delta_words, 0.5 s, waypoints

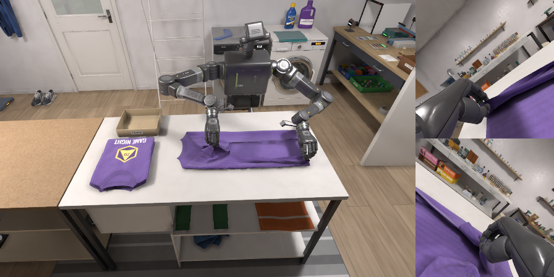R 20 838 931, 1 97 -26, 2 -26 -97, 0, tips 16 44 121, 20 59 125, 4 56 124, -12 54 121, -27 56 109. L 474 883 865, 1 83 -56, -1 56 83, 0, tips 17 -45 122, 21 -60 126, 4 -56 124, -13 -53 122, -28 -55 109. Base. Camera 925, -2 65 76, 100 3 0

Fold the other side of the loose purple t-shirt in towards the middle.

R down 26 away 37 tipnear 3t501508497i500492497m500498499r500501500l500501500 L right 1 down 1 away 2 tipnear 7t501486494i500515495m500505498r500501500l500501500 B500500500
